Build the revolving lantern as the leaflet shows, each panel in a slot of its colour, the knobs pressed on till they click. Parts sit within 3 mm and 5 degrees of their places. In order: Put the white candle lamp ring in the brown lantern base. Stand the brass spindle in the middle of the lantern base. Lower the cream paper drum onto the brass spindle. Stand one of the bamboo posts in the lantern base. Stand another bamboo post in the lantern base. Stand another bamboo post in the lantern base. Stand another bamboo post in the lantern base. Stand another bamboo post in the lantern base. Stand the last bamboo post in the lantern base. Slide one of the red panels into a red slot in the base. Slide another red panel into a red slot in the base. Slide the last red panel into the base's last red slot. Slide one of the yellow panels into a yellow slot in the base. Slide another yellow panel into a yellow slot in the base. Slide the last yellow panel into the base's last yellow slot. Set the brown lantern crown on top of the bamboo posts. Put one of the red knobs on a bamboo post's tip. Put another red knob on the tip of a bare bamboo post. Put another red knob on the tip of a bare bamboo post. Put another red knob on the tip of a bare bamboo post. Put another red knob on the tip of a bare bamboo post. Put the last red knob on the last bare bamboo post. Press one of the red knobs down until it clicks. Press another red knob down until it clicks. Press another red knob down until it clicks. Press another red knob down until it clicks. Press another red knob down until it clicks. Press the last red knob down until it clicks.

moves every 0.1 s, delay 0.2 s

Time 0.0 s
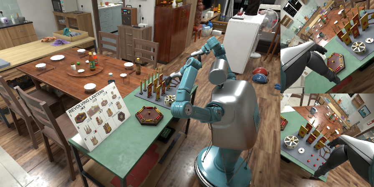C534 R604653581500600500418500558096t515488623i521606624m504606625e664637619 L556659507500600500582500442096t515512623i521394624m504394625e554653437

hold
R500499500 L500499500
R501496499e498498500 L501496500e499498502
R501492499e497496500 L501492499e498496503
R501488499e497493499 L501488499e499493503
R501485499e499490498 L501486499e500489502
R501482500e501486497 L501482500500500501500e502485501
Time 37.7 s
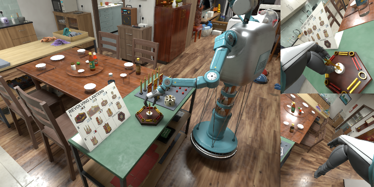C534 R641561689500600500437500577096t515488623i521606624m504606625e709559691 L515703514491600500596509525032t515477625i521430626m504430625e612641499

L501474501500501500500
L507466506499504500500
L513466511499508499500
L520477517500513499500
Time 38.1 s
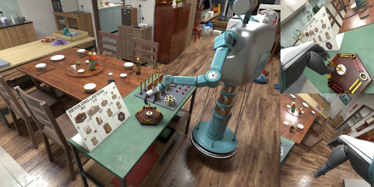C534 R641561689500600500437500577096t515488623i521606624m504606625e709559691 L516694515490600500597509523036t515479625i521428626m504428625e613637495

L525490522500516499500
L527500524499518499500
L527504524499518499500e512490490
L527507524500518499500
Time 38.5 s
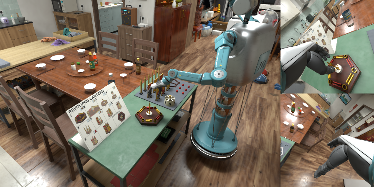C534 R641561689500600500437500577096t515488623i521606624m504606625e709559691 L527688525492600500600508497036t515479625i521428626m504428625e619633490

L527509524500518499500e512497495
L527510523500518499500e513503498
L527512523500518498500e510501498
L527512524500518498500e509504500
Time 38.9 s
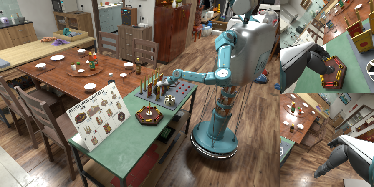C534 R641561689500600500437500577096t515488623i521606624m504606625e709559691 L539692535493600502596507471036t515479625i521428626m504428625e624632488

L527513524500518499500e507503500
L527513524500518499500
L527514524499518499500
L526516524499518499500
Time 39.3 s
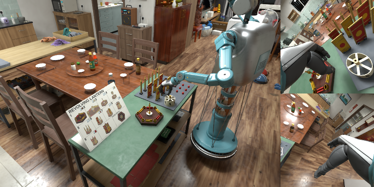C534 R641561689500600500437500577096t515488623i521606624m504606625e709559691 L550698546495600502585505447036t515479625i521428626m504428625e627632488

L524517522500517499500
L518517517500512499500
L512515511500507499500
L506509505500504499500
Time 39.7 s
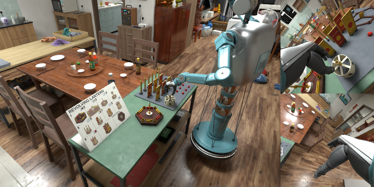C534 R641561689500600500437500577096t515488623i521606624m504606625e709559691 L559704554496600502573504431036t515479625i521428626m504428625e624631488

hold
hold
hold
hold
